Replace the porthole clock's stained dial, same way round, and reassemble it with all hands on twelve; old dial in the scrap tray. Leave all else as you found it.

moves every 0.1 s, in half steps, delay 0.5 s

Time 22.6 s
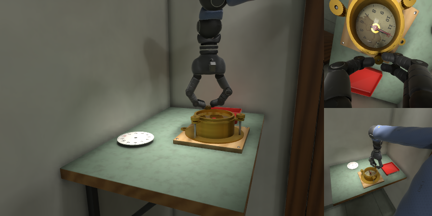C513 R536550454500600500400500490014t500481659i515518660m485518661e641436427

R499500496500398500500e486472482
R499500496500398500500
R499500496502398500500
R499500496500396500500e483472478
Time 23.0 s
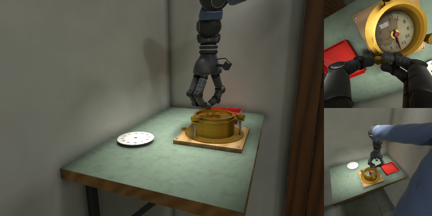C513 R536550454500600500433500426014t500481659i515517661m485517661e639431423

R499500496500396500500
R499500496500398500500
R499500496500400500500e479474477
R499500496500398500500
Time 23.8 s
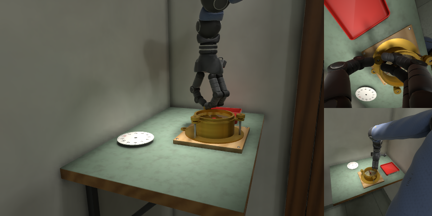C513 R536550454500600500573500432014t500480659i515517660m485517661e632418414

R499502494500398500500e469476474
R499502494500398500500
R499502494502398500500
R499502494502398500500
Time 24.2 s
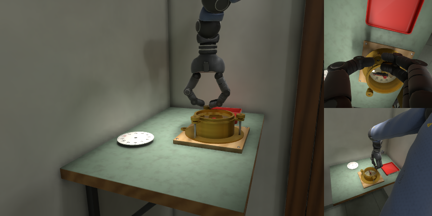C513 R536550454500600500599500490014t500480659i515517660m485517661e627411408

R499502494500402500500i500491496
R499502494500426500500t500506497i500496498m500495498e485496492
R499502494500464500500t500499500i500499500m500499500e501508510
Rt500498500i500501500m500501500e512516520
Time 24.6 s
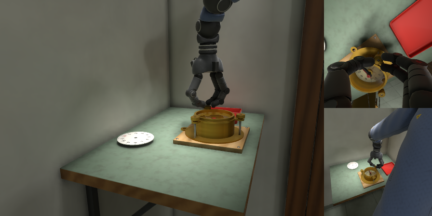C513 R536550454500600500581500559014t500481659i515517660m485517661e622405401

R501500494t500496500i500503500m500503500e511518522
R499496496500524500500t500495500i500505500m500505500e536540547
R498492498500564500500t500496500i500506500m500506500e550556565
R500492500500594500500m500504499e543554558
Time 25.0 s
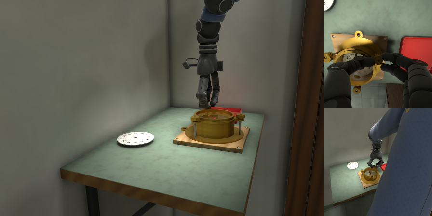C513 R536550454500600500542500591014t500481659i515517661m485518661e619403398

R498496500500602500500
R496496498500600498500i500500499
R498498498500602498500
R500498500500602500500
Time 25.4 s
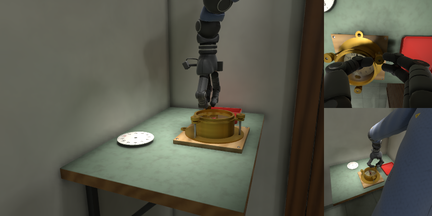C513 R536549454500600500559500581024t500476659i515522661m485522661e626409406

R500498500500600500500e515534528
R500496500500600500500m500499500
R498498498500602500500
R500498498500600500500e509534525
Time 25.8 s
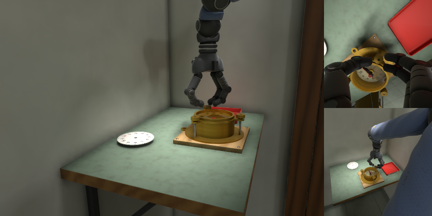C513 R536549454500600500598500520027t500475658i515524660m485524660e632417413

R502498498500600498500
R500498498500602498500
R498498498500602500500e509534523
R500498498500602500500
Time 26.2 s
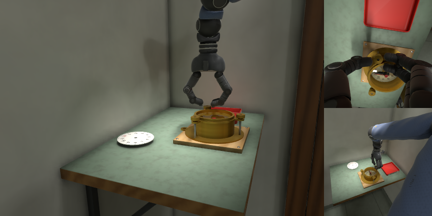C513 R536549454499600500581500441026t500475659i515523660m485523660e636424419

R501496496500602500500
R501498496500600500500e508532519
R500498498500600500500
R499498496500602500500
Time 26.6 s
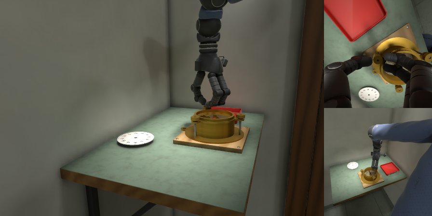C513 R536549454500600500530500405026t500475659i515523660m485523660e638430423

R499498496500600500500e504528515
R500498498500600500500
R500498498500600500500
R499496496500602500500e502528514
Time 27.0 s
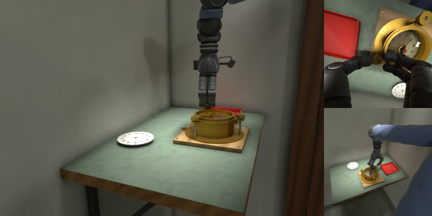C513 R537549454500600500458500409026t500475659i515523660m485523660e641436427

R499498496500602500500
R497496496500600500500
R499498496500602500500e500526514
R499500496500598500500e498506504
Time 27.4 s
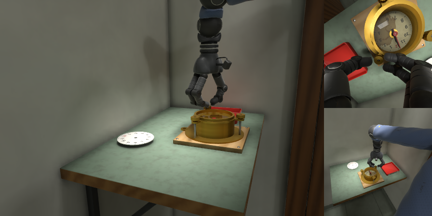C513 R537549454500600500408500461026t500475659i515523660m485523660e643442430

R496500498500592500500e495490495
R496502498500576500500t500505500i500496500m500495500e495492495
R498502498500542500500e496494498
R501502496500512500500i500496500m500495500
